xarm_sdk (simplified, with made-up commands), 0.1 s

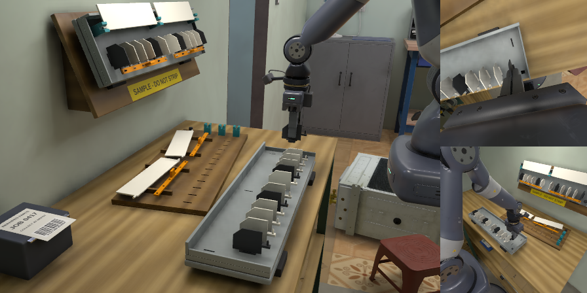R 427 8 116, -1 0 -100, 0 -100 0, 1. Base. Camera 265 1096 467, 30 -89 -34, -94 -33 2
arm.set_servo_cartesian([427.4, 7.9, 116.4, 179.8, 0.3, -0.1])
arm.set_gripper_position(11)
base.move(0.0, 0.0, 0.0)

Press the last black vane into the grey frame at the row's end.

arm.set_servo_cartesian([414.1, 16.2, 88.3, 179.9, 0.5, -0.1])
arm.set_gripper_position(3)
